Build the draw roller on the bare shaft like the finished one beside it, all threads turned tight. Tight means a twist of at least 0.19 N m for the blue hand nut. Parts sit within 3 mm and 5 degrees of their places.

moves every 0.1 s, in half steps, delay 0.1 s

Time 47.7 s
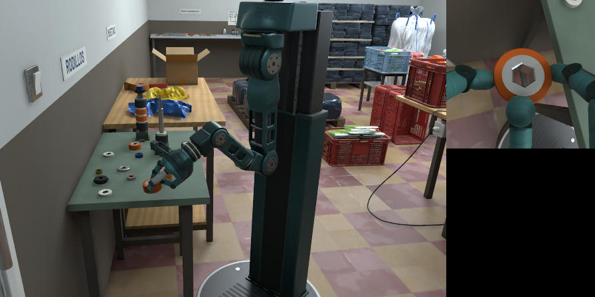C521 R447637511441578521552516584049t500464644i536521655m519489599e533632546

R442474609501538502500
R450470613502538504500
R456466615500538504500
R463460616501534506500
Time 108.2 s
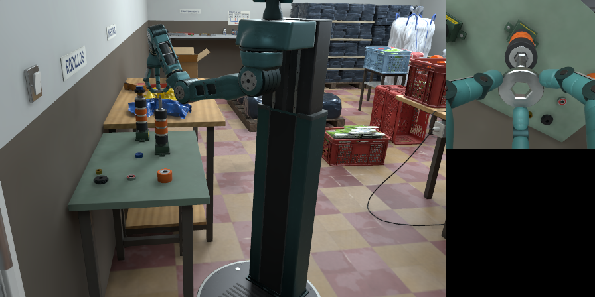C521 R432593647499600501520501402044t500470652i527515652m474515652e468584598

R502542499i488496496m512496496
R502556499502500499500i488496496m512496496
R500558500i488496496m512496496
R500548500i488496496m512496496
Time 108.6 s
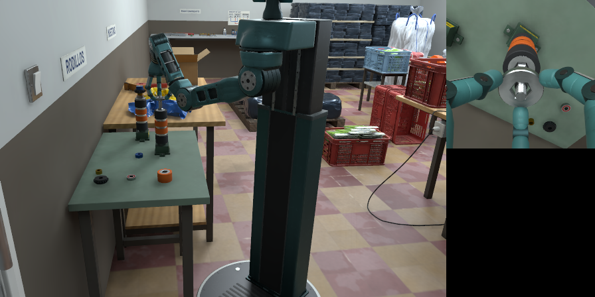C521 R432603647499600502520502402044t500470652i527515652m474515652e470593596

R500534500i488496496m512496496
R500526500i488496496m512496496
R502518499500502500500i488496496m512496496
Ri488496496m512496496
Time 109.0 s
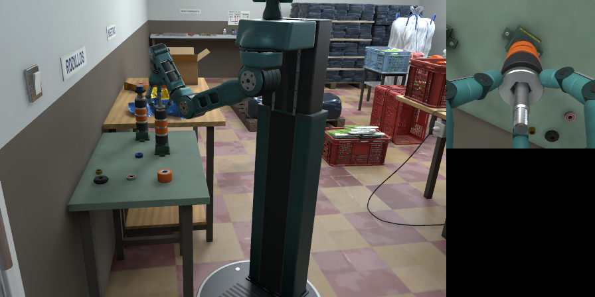C521 R432610647499600502520502402044t500470652i527515652m474515652e472597595

Ri488496496m512496496
R500498500i488496496m512496496
Ri488496496m512496496
Rt500505498i494498498m506498498
Rt500501500i499500500m501500500
Rt500499500i501500500m499500500
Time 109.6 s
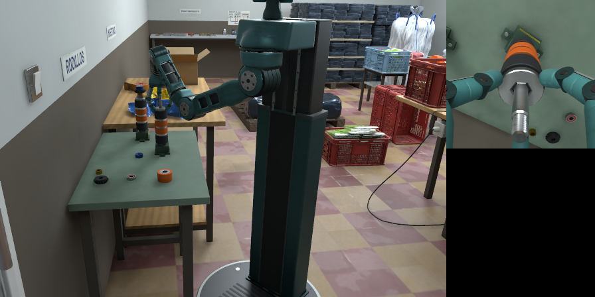C521 R432611647499600502519502402045t500469652i527516652m473516653e472597595

Rt500498500i501501500m499501500
Rt500498500i502501500m498501500
Rt500497500i502501500m498501500
Rt500493500i506503500m494504500
hold
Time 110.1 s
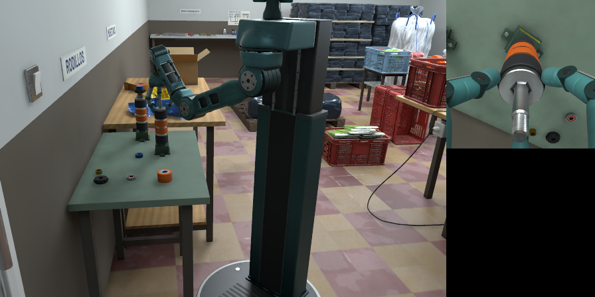C521 R432610647499600502519502402056t500463652i532518653m468518653e472597595

hold
Rt500498500
R500494500
R500482500
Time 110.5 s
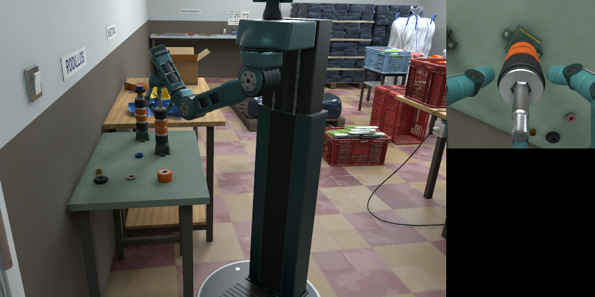C521 R432610647499600502519502402062t500460652i534520653m466520653e472597595

R500464500
R500448500
R501438497
R501434497
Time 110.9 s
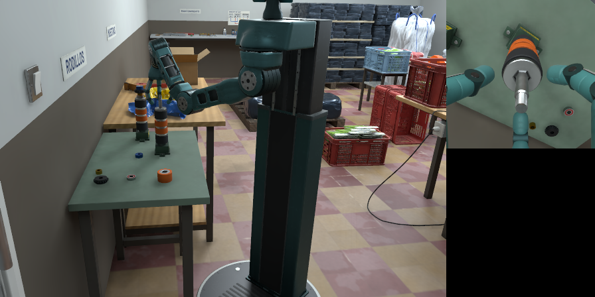C521 R432600647499600502519502402063t500460652i534520653m466520653e469590597

R500442500
R500454500
R500470500
hold
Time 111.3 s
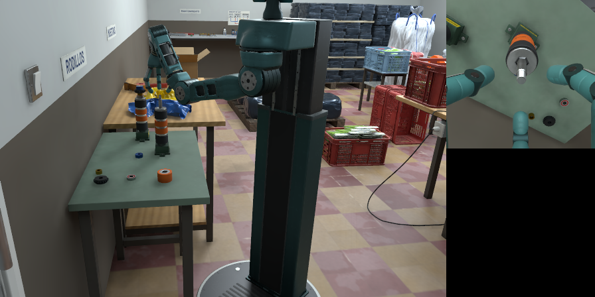C521 R432590647499600502519502402063t500460652i534520653m466520653e467582599

R500498500
hold
hold
R491490484506498499500t500505500i495497500m505497500
R478486468512496502500
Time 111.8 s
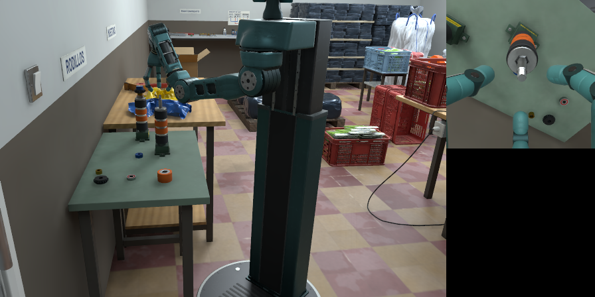C521 R431589646499600504520504402061t500461652i534519653m466520653e467582598

R466500445512494502500t500505500m505497500
R459520430511496500500t500501500
R460546428504496498500t500504499i494497498m506496498
R466568432t500502500i498499500m501499500
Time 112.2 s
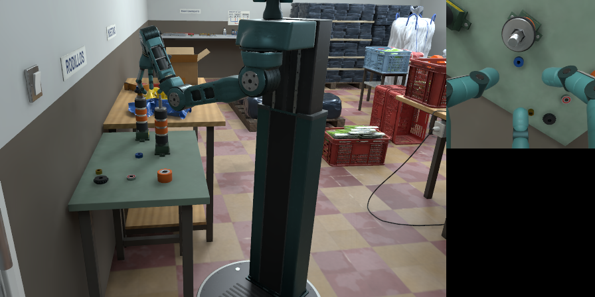C521 R423593633499599511523511403050t500466652i529517652m472516652e461589587

R474578433495498498500t500502500i497498499m503498499
R477578431492498497500t500505499i494497498m506496498
R478576429492498497500t500500501i501501500m499501500
R479574426493496499500t500499501
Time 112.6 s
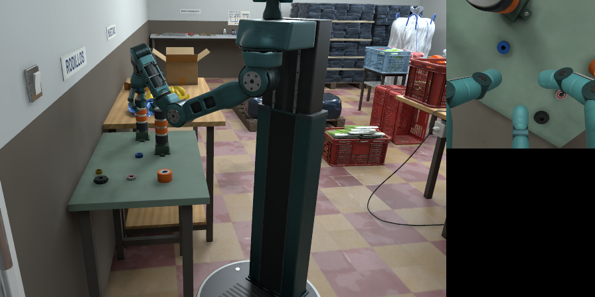C521 R418609618500600506525506403040t500470652i524514651m476514651e462602576

R482572423495494498500i504502502
R484570422494494496500t500499500
R487572423495494498500
R491574423495494498500
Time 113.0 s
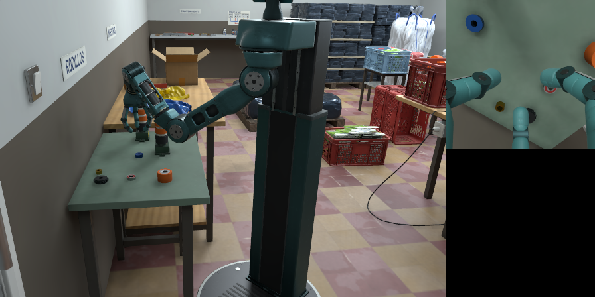C521 R415625601502600503529502404047t500468653i528516653m472516652e465612565

R494576424496494500500
R495572426496494502500
R495566428499494503500
R495560433499494503500
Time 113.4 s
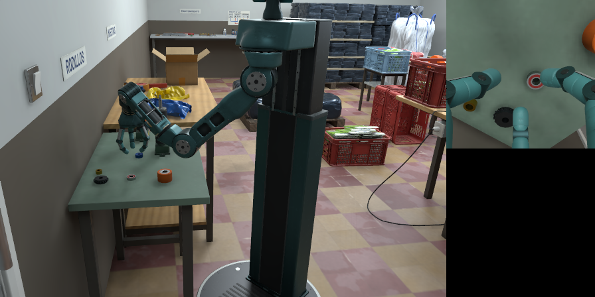C521 R414641584501600501533500406047t500468653i528516653m472516652e471622555

R496546445499494503500
R497532462499494503500
R498514481
R499504494
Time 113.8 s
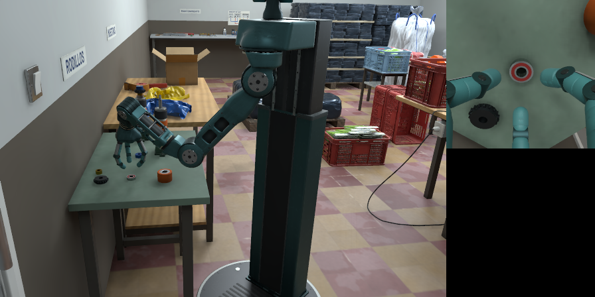C521 R413648575500600500537500407047t500468653i528516653m472516652e475626550

hold
hold
R500516500
R500534500
R500546500
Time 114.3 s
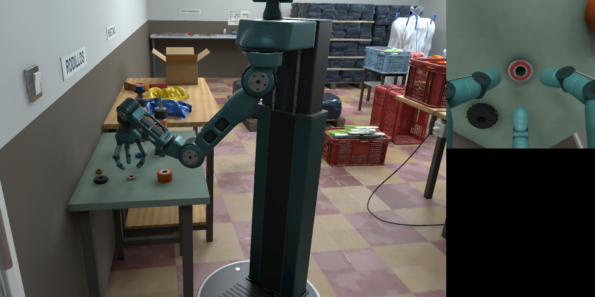C521 R413651575500600500537500407047t500468653i528516653m472516652e476627550

R500546500
R500540500
R500532500
R500518500
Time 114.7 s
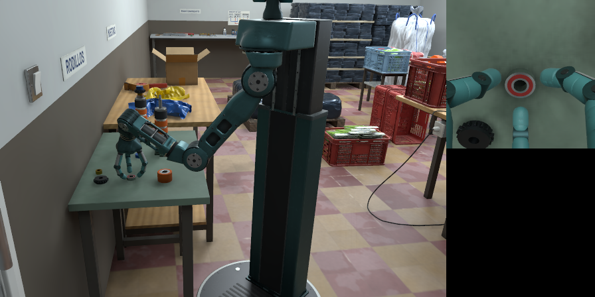C521 R413660576500600500537500407047t500468653i528516653m472516652e479629550

hold
hold
Rt500505500i496498500m503498500
hold
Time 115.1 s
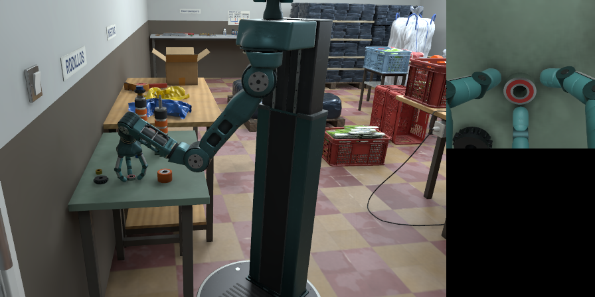C521 R413661576500600500537500407044t500470653i527516652m473515652e479629550

Rt500505500m503498500
Rt500505500i496498500m503498500
Rt500505500i496498500m503498500
Rt500505500i496498500m503498500
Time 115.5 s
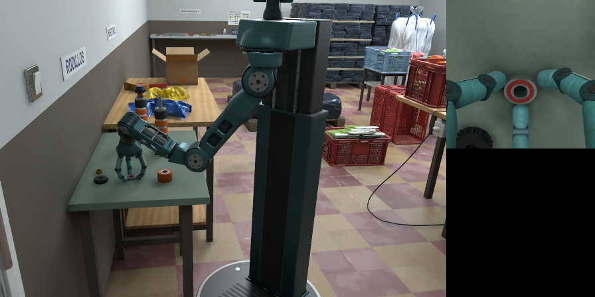C521 R413661576500600500537500407035t500476653i523513652m477513652e479629550

Rt500505500i496498500m503498500
Rt500505499i496498500m503498500
Rt500502499i499499500m501500500
Rt500504498i495497498m505497498
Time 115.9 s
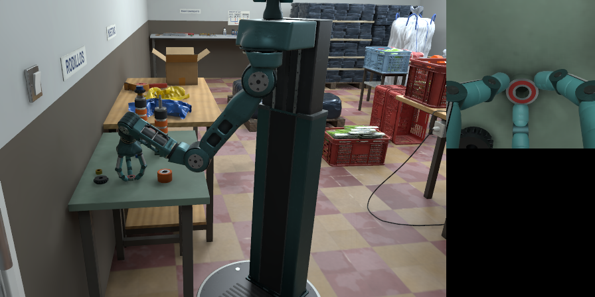C521 R413661576500600500537500407031t500478653i522512652m478513652e479629550

Rt500507497i491495496m509495496
Rt500509496i489494495m511494495
R500494500
R502478499
R501456502
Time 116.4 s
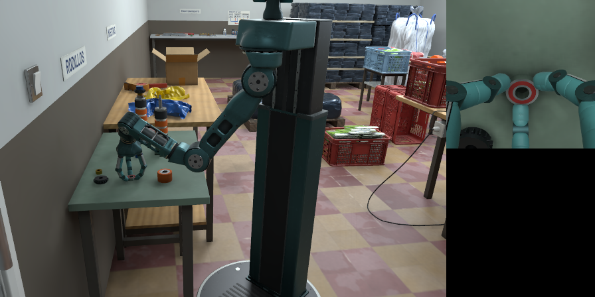C521 R413660576500600500537500407029t500479652i521512652m479512652e479629550

R501436508499502498500
R503426527
R506426554499504498500
R508426570498504496500
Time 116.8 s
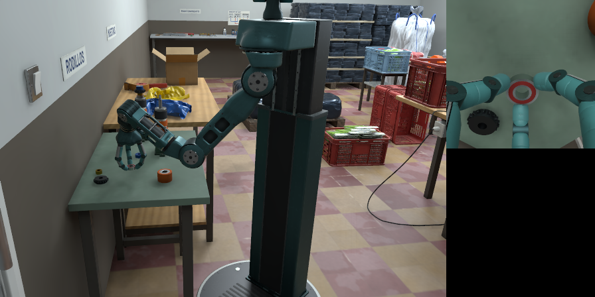C521 R414645582501600500535500406029t500479652i521512652m479512652e473624554

R508424575501504497500
R508424575
R508426575502502499500
R510428574502502499500
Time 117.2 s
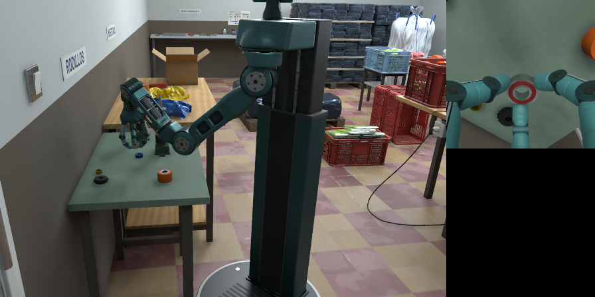C521 R415630596502600500533500406029t500479652i521512652m479512652e466614564

R513430577
R516430578503500501500
R515428576506500504500
R515424572506500504500
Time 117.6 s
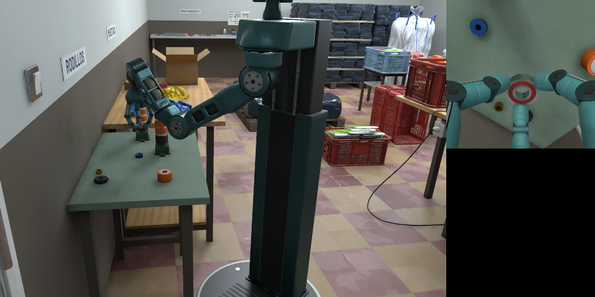C521 R418615613502600502533501405029t500479652i521512652m479512652e463604576

R518422568506500504500
R520420568506498504500
R521422565506498504500
R526430565503498501500
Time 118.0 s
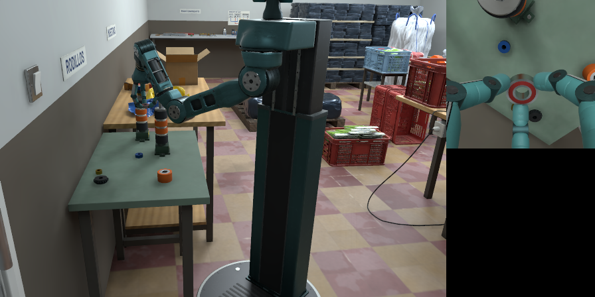C521 R422596630498600506533506406029t500479652i521512652m479512652e462592587

R533448566497496499500
R535470561493496499500
R531492548490496498500
R521502528493498499500
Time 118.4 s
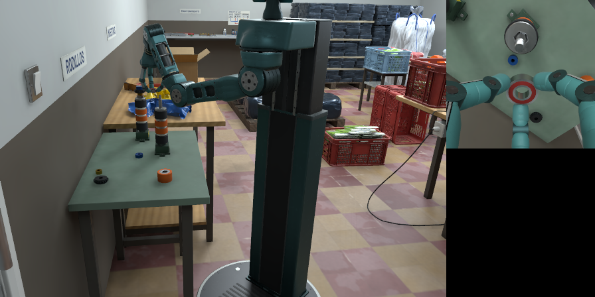C521 R429589642500600501536502407029t500479652i521512652m479512652e466582597

R509502511
R500500500500500500500
R499500498
hold
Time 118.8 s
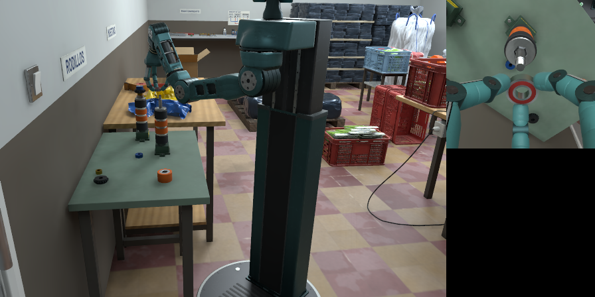C521 R430589644500600500536500407029t500479652i521512652m479512652e467582598

R504502505
R508506514498500501500
R510510518
R508514514
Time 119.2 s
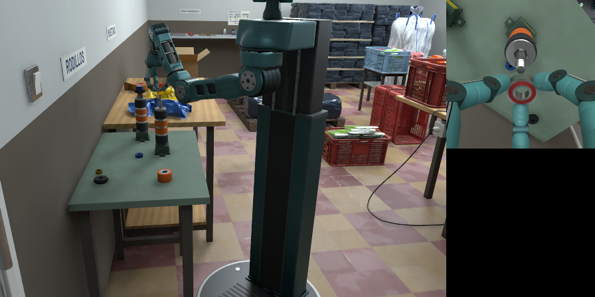C521 R431590646500600499536500407029t500479652i521512652m479512652e469582600

R506518508
R503524503
R500524500
R500520500
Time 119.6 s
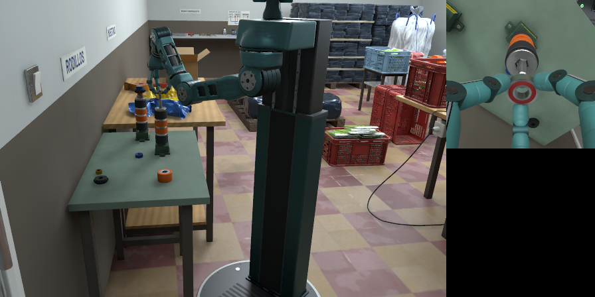C521 R432595647500600499536500407029t500479652i521512652m479512652e470586600

R500518500
R500518500
R502512499
R502506499
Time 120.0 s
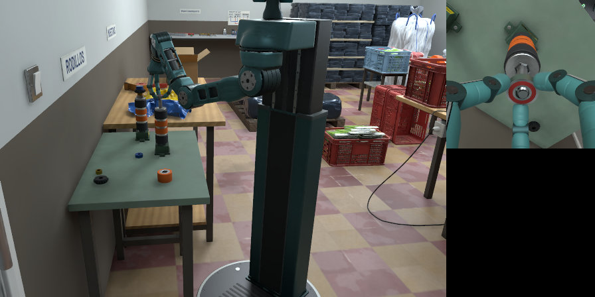C521 R432599647500600499536500407029t500479652i521512652m479512652e471588599

hold
hold
hold
Rt500504499i495497498m505497498
Rt500501500i499500500m501500500
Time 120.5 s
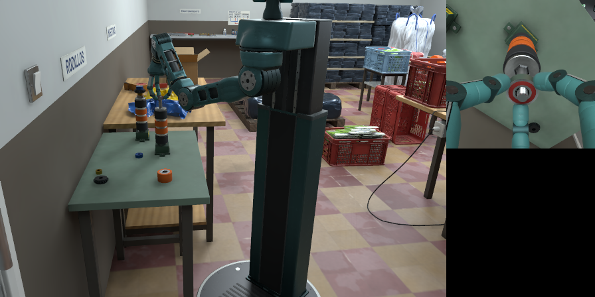C521 R432599647500600499536500407029t500479652i521512652m479512652e471589599

Rt500499500i501500500m499500500
Rt500499500i501501500m499501500
Rt500498500i502501500m498501500
Rt500497500i502501500m498501500
Rt500496500i503502500m497502500
Rt500495500i502501500m498501500
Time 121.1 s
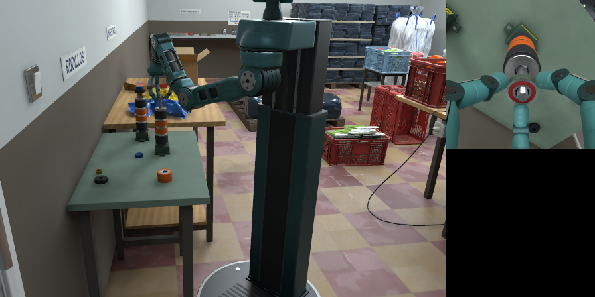C521 R432599647500600499536500407036t500475653i524514652m476514652e471589599

hold
hold
R499496498
R501490497i501500500m499500500
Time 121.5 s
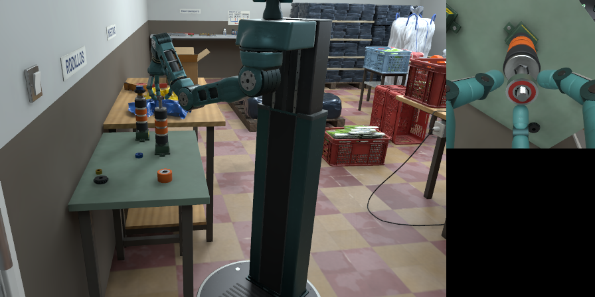C521 R432599647500600499536500407041t500471653i525514652m475514652e471588599

R501482497
R501478497
R501484497
R501492497
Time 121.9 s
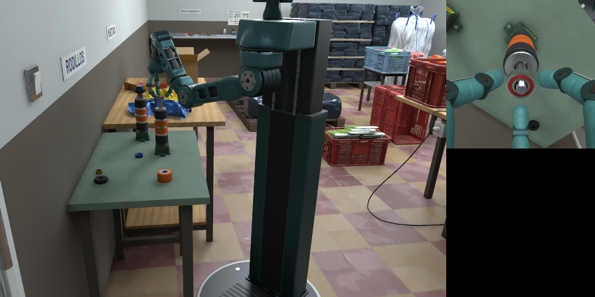C521 R432595647500600499536500407042t500471653i526515652m474515652e470586599

hold
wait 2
Rt500503501i497499501m503499501
hold
Rt500503501
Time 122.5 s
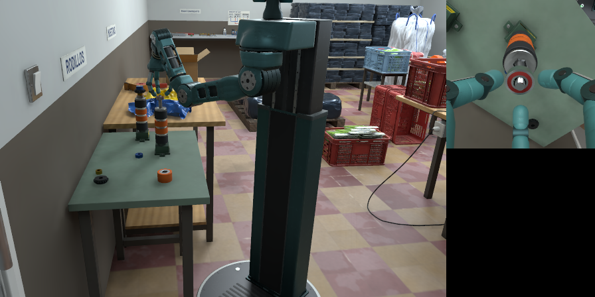C521 R432595647500600499536500407039t500473653i524514653m476514653e470586599

Rt500505500i497499501m503499501
Rt500505500i497498501m503498501
Rt500506499i497498500m503498500
Rt500505499i496498499m504498499
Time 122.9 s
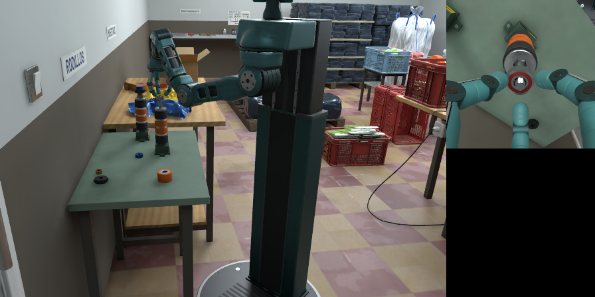C521 R432595647500600499536500407032t500478654i522513654m478513654e470586599

Rt500504499i495497499m505497499
hold
Ri496498499m504498499
hold
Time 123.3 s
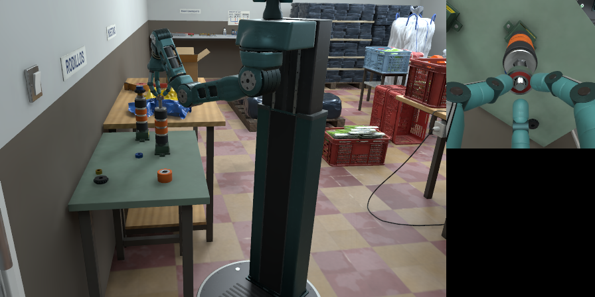C521 R432595647500600499536500407021t500482653i517510653m483510653e470586599

hold
R500508500499500498500
R500518500
R500524500497500497500
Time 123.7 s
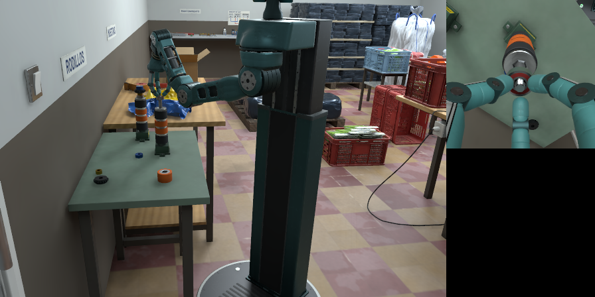C521 R432597647500600499536499407019t500482652i515509652m485509652e470587599

R500524500495500498500
R500532500i500500501
R498540501m500500501
R498540501t500500501m501500501
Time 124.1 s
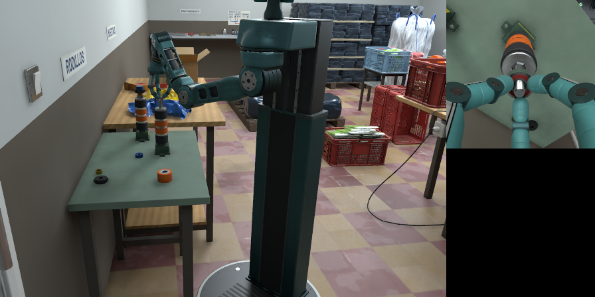C521 R432599647501600498536498407018t500482652i515509652m484509652e471588599

R500538500m501499501
R500538500t500499501
R500540500
R500540500
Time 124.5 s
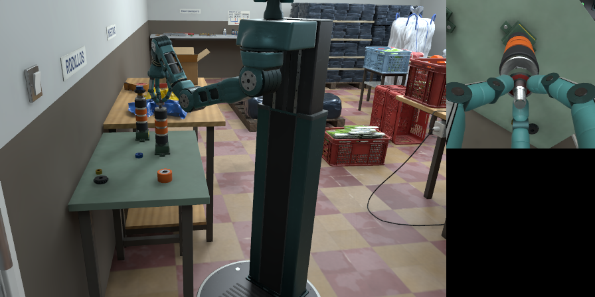C521 R432603647500600498536498407018t500482653i515508652m485509653e471591598

R500538500
R500536500
R500536500
R500536500
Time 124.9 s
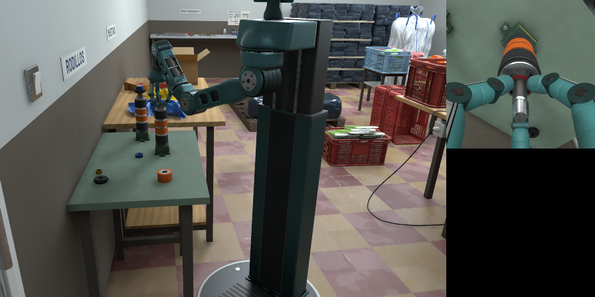C521 R432606647500600498536498407018t500482653i515508652m485509653e472593598

R498540501t500499500i502501502
R498540501i501501501
hold
R498540501i500500501
Ri498499500
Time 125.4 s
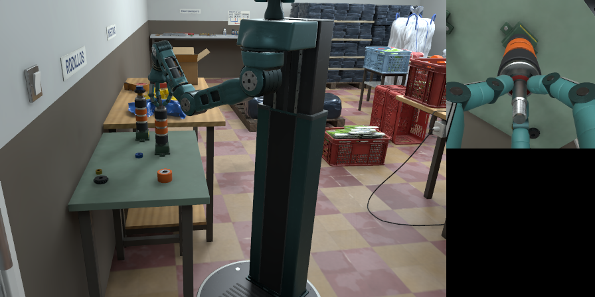C521 R432607647500600499536499407018t500482652i515508651m485509653e472594597

R498538501
R498526501i499500500m501500500
R498510501i501501500m499500500
R500484500498500496500t500498500i503502500m499501500
R500456500502500499500t500497500i503502500m498501500
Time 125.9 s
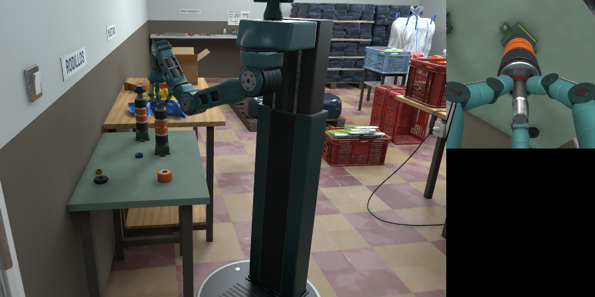C521 R432606647501600497536497407019t500482652i514508650m484509652e472593598

R500432500t500495500i506503501m494503500
R503430497503500501500t500493500i508504501m493504500
R502444499t500494500i506504501
R500460500i504502501
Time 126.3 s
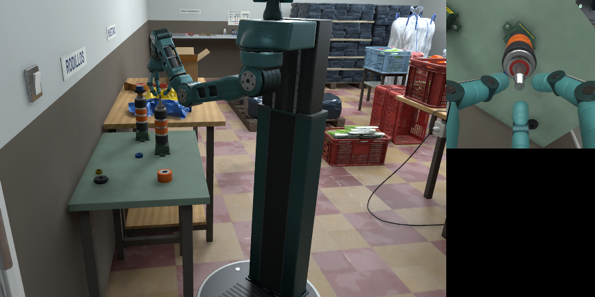C521 R432591647501600499536499407035t500474652i522513651m478513652e469584600

R498480501501500502500i502501501
R500494500
hold
hold
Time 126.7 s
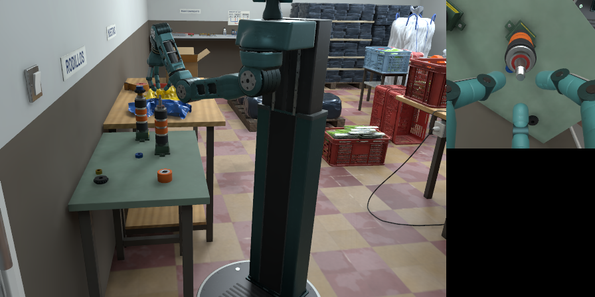C521 R432589647500600500536500407037t500473652i523513652m477513653e469582600

R487492486503498497500
R471488469503496492500
R455500450501494491500
R445524439498492490500
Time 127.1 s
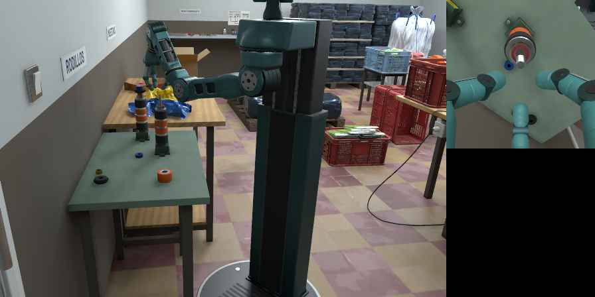C521 R425589639505600501540499408037t500473652i523513652m477513653e464580596

R442550436495488489500
R442566440492486491500
R441574443492486492500
R441576445496486495500
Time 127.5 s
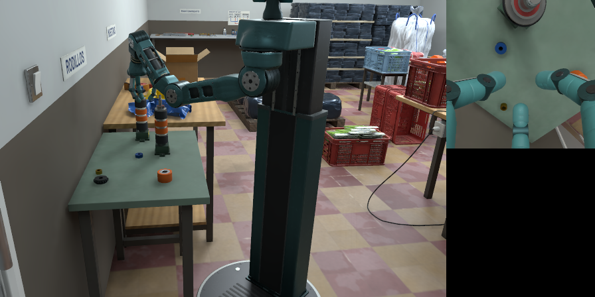C521 R414601627512599497547492412037t500473652i523513652m477513653e459585586

R441574445497484499500
R441574443497484499500
R440570441500484500500
R440570441502482504500
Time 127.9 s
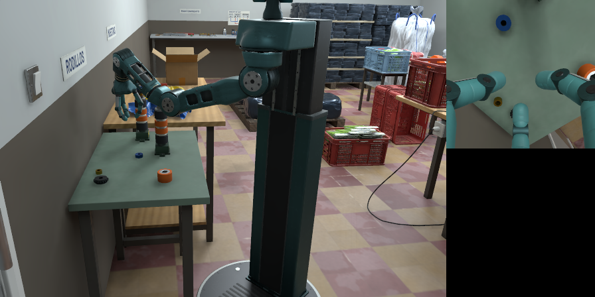C521 R402617615514599497557490419037t500473652i523513652m477513653e456590577

R442570440502482506500
R445570439501484506500
R446572436499484509500
R449572437500486511500
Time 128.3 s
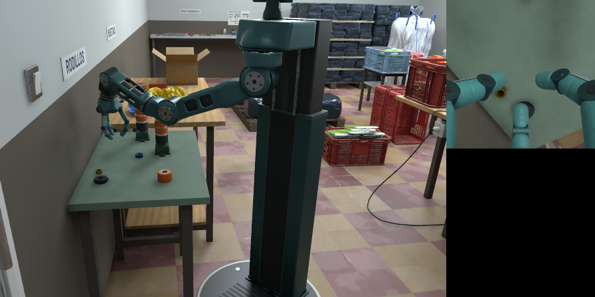C521 R389633601510600499568493427037t500473652i523513652m477513653e454595568

R450566439501486513500
R454558444501486513500
R465544454499490509500
R478530468499494507500
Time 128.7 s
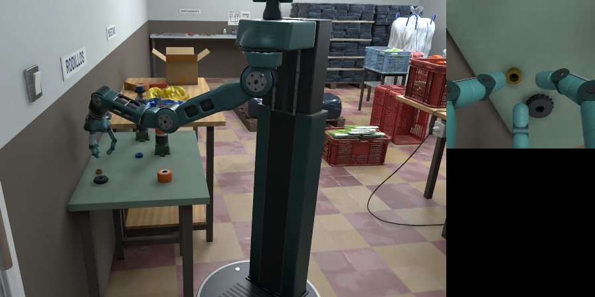C521 R380646589503600500574498433037t500473652i523513652m477513653e454599561

R488514483
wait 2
R500500500
hold
R500502500
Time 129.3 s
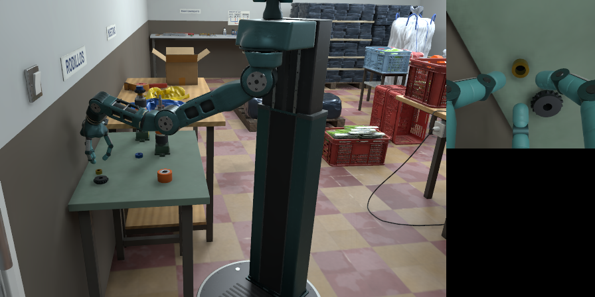C521 R378648587501600500575499434037t500473652i523513652m477513653e454600560

R500516500
R501534502501498502500
R501546502
R502546499
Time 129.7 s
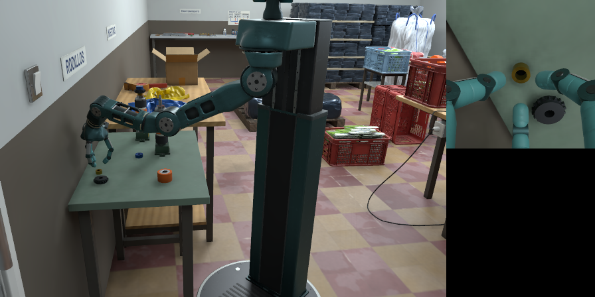C521 R378654587500600500576500435037t500473652i523513652m477513653e455602560

R500538500
R500530500
R500516500
hold
